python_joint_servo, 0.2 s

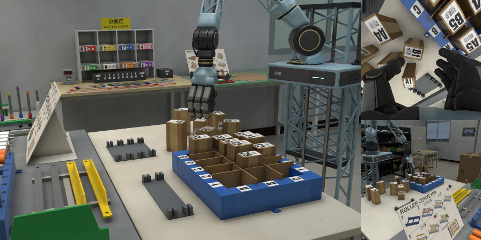R joints 43 37 41 123 -44 35 6, 586 -83 209, 0 0 -100, 91 41 0, 81, tips 0 -53 176, 30 51 178, 0 51 178, -30 51 178. Torso joints 586. Camera 1575 1032 548, -59 -77 -25, -79 61 -2
arm.servo_j([0.753, 0.648, 0.723, 2.154, -0.769, 0.611, 0.105])
arm.gripper.move(0.081)
arm.move_thumb(0.000, -0.053, 0.176)
arm.move_index(0.030, 0.051, 0.178)
arm.move_middle(0.000, 0.051, 0.178)
arm.move_ring(-0.030, 0.051, 0.178)
torso.move(0.586)

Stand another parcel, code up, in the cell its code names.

arm.servo_j([0.758, 0.629, 0.681, 2.185, -0.751, 0.581, 0.182])
arm.move_thumb(0.000, -0.054, 0.176)
arm.move_index(0.030, 0.052, 0.178)
arm.move_middle(0.000, 0.050, 0.178)
